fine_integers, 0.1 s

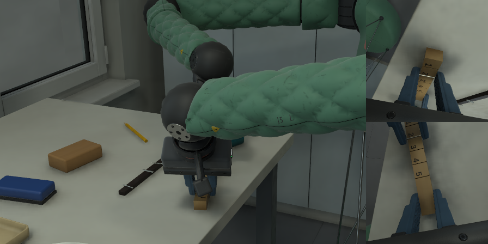R 610 157 769, 18 46 -87, 93 -36 0, 21. L 648 256 776, -18 -47 -86, 93 -36 0, 25. Camera 840 1074 1218, -18 -92 -35, -98 21 -4
61020,15661,76866,-22943,-15749,-6096,2112,64759,25587,77603,22893,15747,-6165,2452

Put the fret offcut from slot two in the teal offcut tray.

61020,15658,76882,-22933,-15743,-6120,35,64754,25653,77885,22898,15752,-6149,2060
